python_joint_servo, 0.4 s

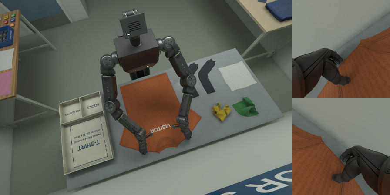R joints 54 20 -70 57 26 -53 60, 661 -164 22, 0 0 -100, 98 -21 0, 50, tips 12 8 105, 18 70 105, 3 71 105, -10 71 102, -23 73 92. L joints 53 22 -70 58 26 -53 60, 660 176 23, 0 0 -100, -98 -21 0, 50, tips 12 -8 105, 18 -71 105, 3 -71 105, -10 -71 102, -23 -73 92. Torso joints 794. Base. Camera 681 -79 1187, -35 4 -93, 30 95 -7
right.servo_j([0.935, 0.355, -1.220, 0.986, 0.446, -0.932, 1.053])
right.gripper.move(0.050)
right.move_thumb(0.012, 0.008, 0.105)
right.move_index(0.018, 0.070, 0.105)
right.move_middle(0.003, 0.071, 0.105)
right.move_ring(-0.010, 0.071, 0.102)
right.move_little(-0.023, 0.073, 0.092)
left.servo_j([0.931, 0.386, -1.215, 1.008, 0.457, -0.925, 1.049])
left.gripper.move(0.050)
left.move_thumb(0.012, -0.008, 0.105)
left.move_index(0.018, -0.071, 0.105)
left.move_middle(0.003, -0.071, 0.105)
left.move_ring(-0.010, -0.071, 0.102)
left.move_little(-0.023, -0.073, 0.092)
torso.move(0.794)
base.move(0.000, 0.000, 0.000)

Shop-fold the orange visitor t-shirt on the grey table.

right.servo_j([0.920, 0.347, -1.222, 0.969, 0.431, -0.912, 1.062])
left.servo_j([0.916, 0.375, -1.216, 0.982, 0.443, -0.900, 1.056])
left.move_index(0.018, -0.070, 0.105)
left.move_middle(0.003, -0.070, 0.105)
